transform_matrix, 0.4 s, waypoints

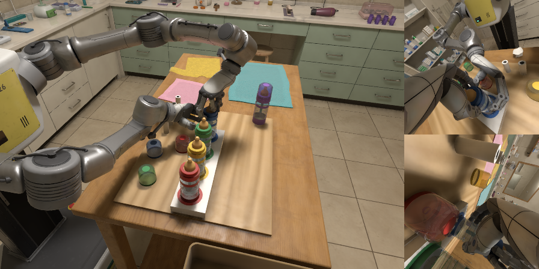R 654 327 938, 91 11 -39, -19 96 -19, 49, tips 13 16 134, 24 82 135, 6 80 135, -11 76 132. L 662 327 1008, 0 -1 -100, 49 87 0, 48, tips 13 -18 134, 26 -82 136, 7 -83 135, -11 -47 60. Base. Camera 858 -357 1499, -24 73 -64, 94 33 2
right matrix: -0.354 -0.194 0.915 0.654 -0.246 0.963 0.108 0.327 -0.902 -0.187 -0.389 0.938; gripper: 0.049; thumb: 0.013 0.016 0.134; index: 0.024 0.082 0.135; middle: 0.006 0.080 0.135; ring: -0.011 0.076 0.132
left matrix: -0.870 0.493 0.000 0.662 0.493 0.870 -0.005 0.327 -0.002 -0.005 -1.000 1.008; gripper: 0.048; thumb: 0.013 -0.018 0.134; index: 0.026 -0.082 0.136; middle: 0.007 -0.083 0.135; ring: -0.011 -0.047 0.060
base: 0.000 0.000 0.000

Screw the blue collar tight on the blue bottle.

right matrix: -0.353 -0.195 0.915 0.654 -0.256 0.961 0.106 0.327 -0.900 -0.197 -0.389 0.939; gripper: 0.034; thumb: 0.010 0.041 0.129; index: 0.024 0.068 0.133; middle: 0.006 0.071 0.132; ring: -0.011 0.074 0.131
left matrix: -0.872 0.490 0.002 0.662 0.490 0.872 -0.001 0.328 -0.002 0.000 -1.000 1.008; gripper: 0.050; thumb: 0.013 -0.017 0.134; index: 0.026 -0.084 0.136; middle: 0.007 -0.084 0.135
